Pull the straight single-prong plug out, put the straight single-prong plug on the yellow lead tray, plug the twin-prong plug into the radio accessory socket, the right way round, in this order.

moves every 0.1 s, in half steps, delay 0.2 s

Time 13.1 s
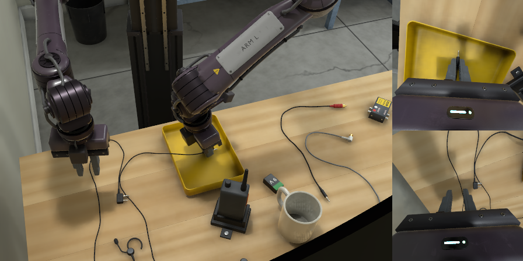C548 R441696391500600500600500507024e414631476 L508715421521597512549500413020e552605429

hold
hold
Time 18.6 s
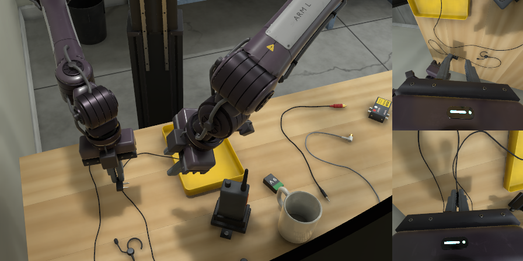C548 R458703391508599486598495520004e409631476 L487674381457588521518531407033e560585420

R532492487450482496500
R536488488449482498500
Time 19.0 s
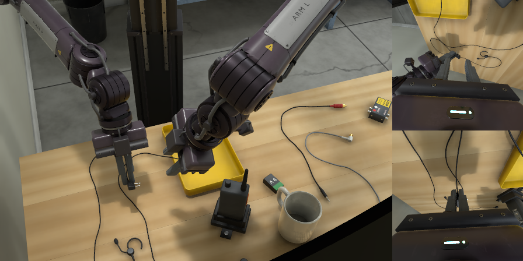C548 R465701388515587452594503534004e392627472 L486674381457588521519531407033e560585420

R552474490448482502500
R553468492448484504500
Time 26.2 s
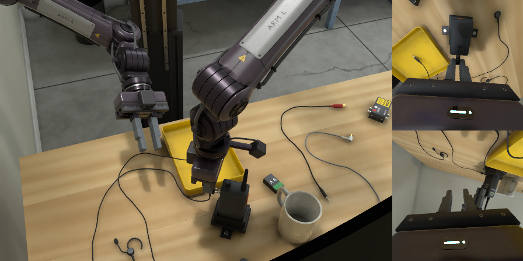C548 R475685398525538411586533538024e392628474 L507694379500600501472501404008e555583416

L506500499
L511500498
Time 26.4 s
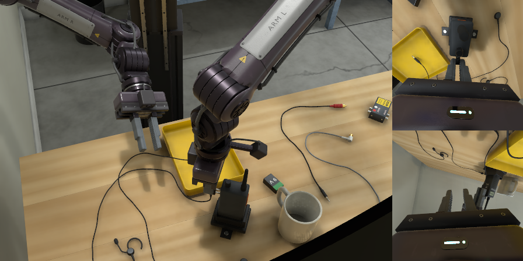C548 R475685398525538411586533538024e392628474 L507694379500600501472501404008e555583416

hold
L506498499
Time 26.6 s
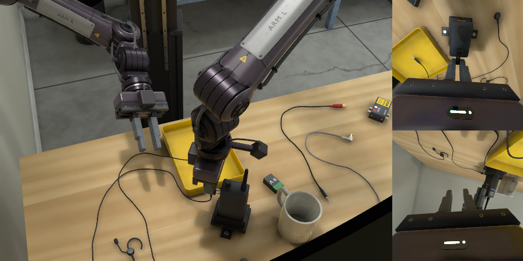C548 R475685398525538411586533538024e392628474 L508694379500600501472501404008e556583417

hold
hold
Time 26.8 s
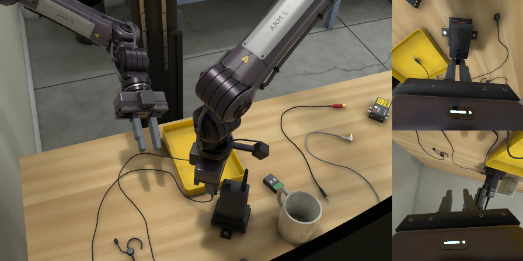C548 R475685398525538411586533538024e392628474 L508694379500600502472501404008e556583417

L511500498
L515500497
L517500496
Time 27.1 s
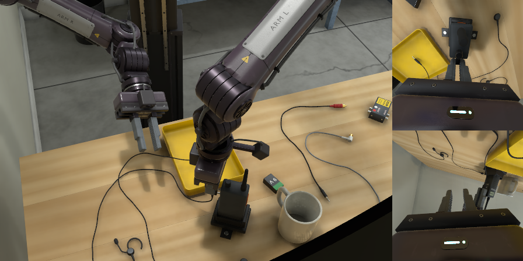C548 R475685398525538411586533538024e392628474 L508694379500600502472501404008e556583417

L519500496
L522500495
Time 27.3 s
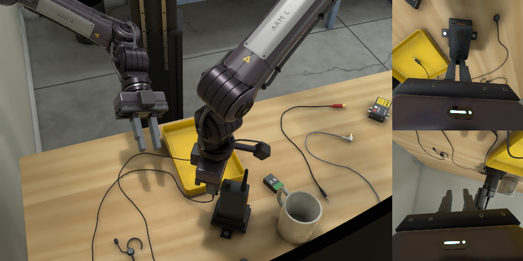C548 R475685398525538411586533538024e392628474 L509694379500600502472501404008e556583417

L524500494
L526500494
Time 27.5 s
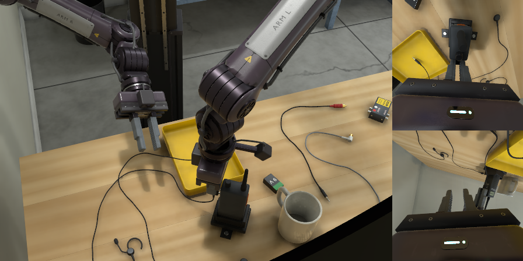C548 R475685398525538411586533538024e392628474 L509694379499600502471501404008e557582417

Le497492495
hold
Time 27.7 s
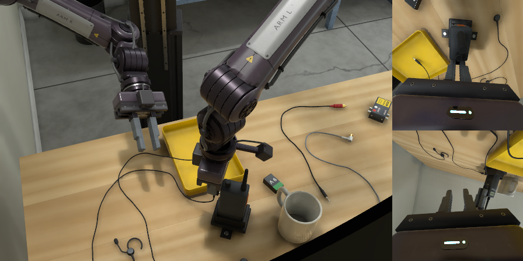C548 R474685398525538411587533538024e392628474 L509694379498600502471502404008e557582417

hold
hold
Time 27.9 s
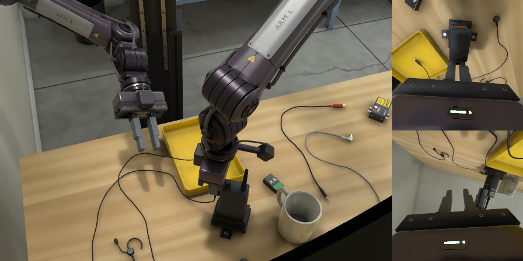C548 R475685398525538411586533538024e392628474 L510694378498600502471501404008e557581417

hold
L513500499
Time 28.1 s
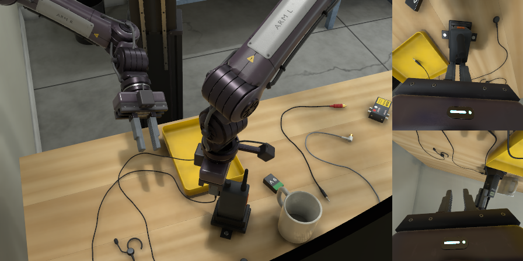C548 R475685398525538411586533538024e392628474 L510694378499600502471501404008e557581417

L506500499
L501500502
L497500503
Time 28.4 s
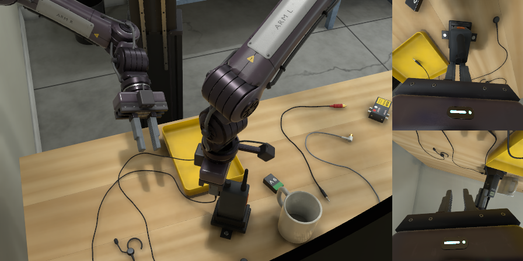C548 R475685398525538411586533538024e392628474 L510694378499600502472501404008e557582417

hold
L495500503
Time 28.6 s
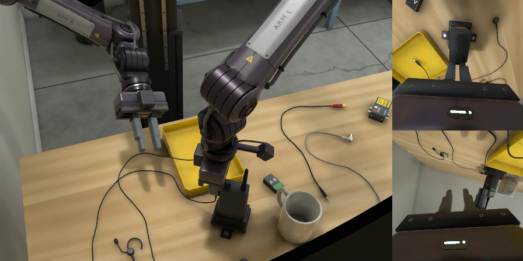C548 R475685398525538411586533538024e393628474 L510694378500600501472501404008e556582416

hold
hold
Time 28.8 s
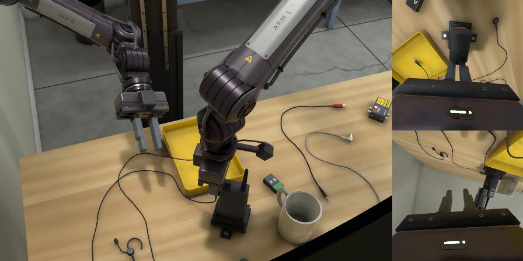C548 R475685398525538411586533538024e393628474 L510694378500600501472501404008e556582416

L495498503500500500522
hold
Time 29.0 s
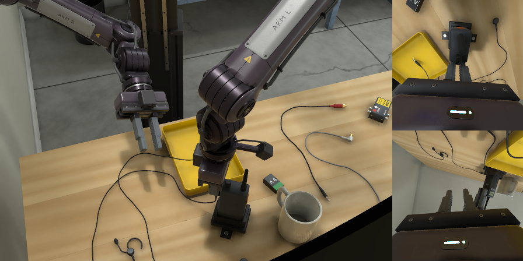C548 R475685398525538411586533538024e393628474 L510694378501600501472501404008e556582416

hold
hold
hold
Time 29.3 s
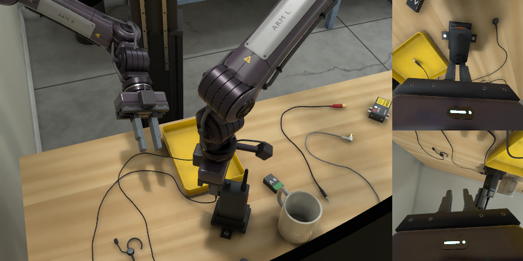C548 R475685398525538411586533538024e393628474 L510694378501600501472501404008e556582416

L499500504
hold
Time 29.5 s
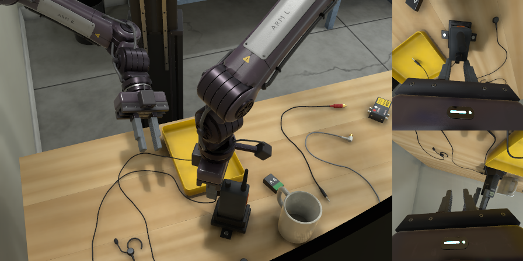C548 R475685398524538411586533538024e392628474 L509694378501600501472501404030e556582416

hold
hold
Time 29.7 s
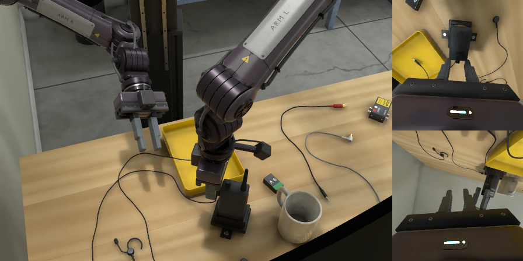C548 R475685398524538411586533538024e392628474 L509694379501600501472501404030e556582416

hold
L491484504
L480470507
